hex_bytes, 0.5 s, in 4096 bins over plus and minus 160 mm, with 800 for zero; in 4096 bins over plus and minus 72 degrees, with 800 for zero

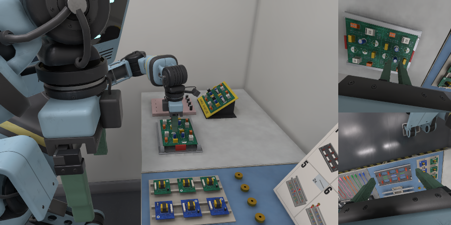R -99 224 250, 0 100 0, -10 0 100, 110. L 23 493 817, 1 100 0, 9 0 -100, 18. Base. Camera 570, 0 47 88, 100 -1 0

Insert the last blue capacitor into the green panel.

8008008008008008000008E53057C8800800800C9F800800800
